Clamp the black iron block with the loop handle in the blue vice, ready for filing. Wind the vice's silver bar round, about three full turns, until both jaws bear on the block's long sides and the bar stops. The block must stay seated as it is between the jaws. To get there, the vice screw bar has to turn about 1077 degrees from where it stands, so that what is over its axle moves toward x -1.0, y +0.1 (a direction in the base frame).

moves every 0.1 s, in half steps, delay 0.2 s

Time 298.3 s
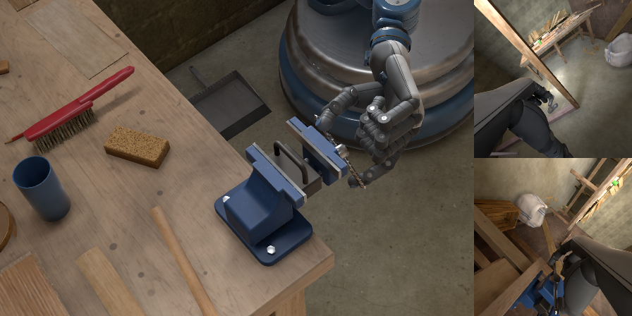C554 R512725406423507437563525426041t483525668i534613679m509562604r486558592l470556583e492681561 L624681503500600501436500577136t521516675i530352677m506351678r482350673l460353646e615683617

R481470490478494500500
R481470490478494500500
R481470490478494500500
R481470490478494500500
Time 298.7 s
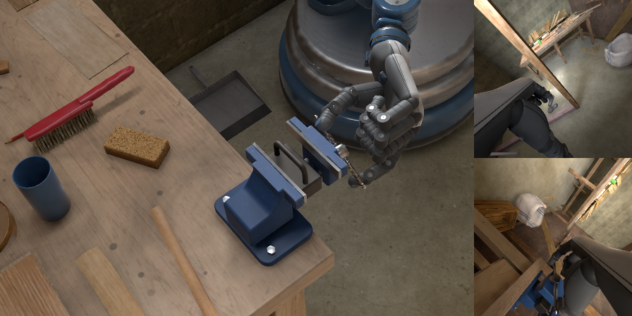C554 R512725406423507437563524426041t483525668i534613679m509562604r486558592l470556583e492681561 L624681503500600501436500577136t521516675i530352677m506351678r482350673l460353646e615683617

R481470490476494501500
hold
R481470490478496500500
R481470490478496500500
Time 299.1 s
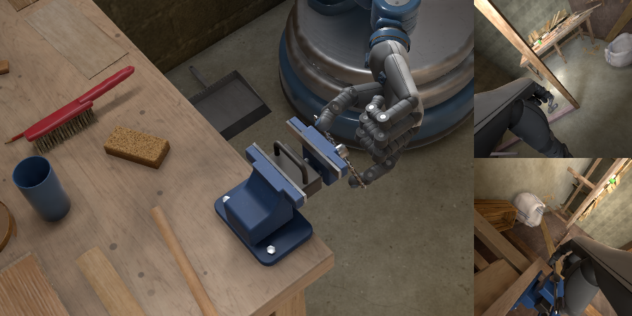C554 R513725406423507436563522426041t483525668i534613679m509562604r486558592l470556583e492681561 L624681503500600501436500577136t521516675i530352677m506351678r482350673l460353646e615683617

R481470490478494500500
R481470490478494500500
hold
R481470490478496502500
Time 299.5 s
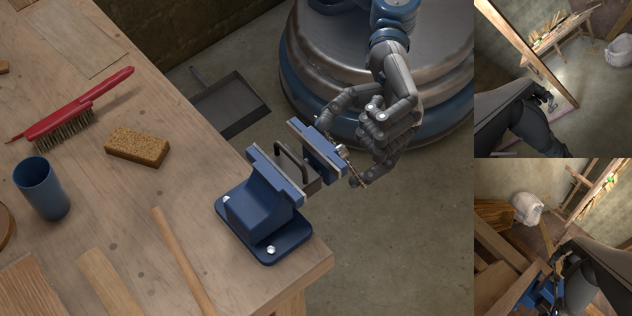C554 R513725406423508436564520425040t483526668i534613679m509562604r486558592l470556583e492681561 L624681503500600501436500577136t521516675i530352677m506351678r482350673l460353646e615683617

R481470490478494502500
R481470490478494500500
hold
R481470490478496500500
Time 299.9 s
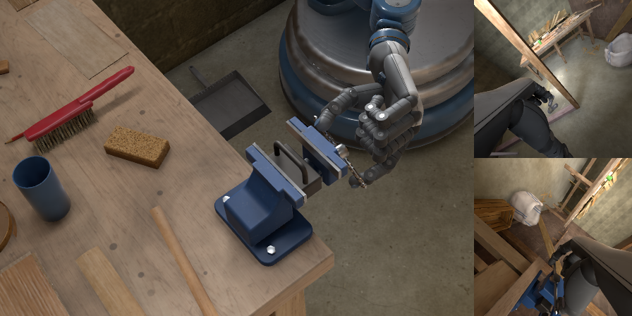C554 R513725406423507436564518425041t483525668i534613679m509562604r486558592l470556583e492681561 L624681503500600501436500577136t521516675i530352677m506351678r482350673l460353646e615683617

hold
R481470490476494503500
R479470490476494503500
hold
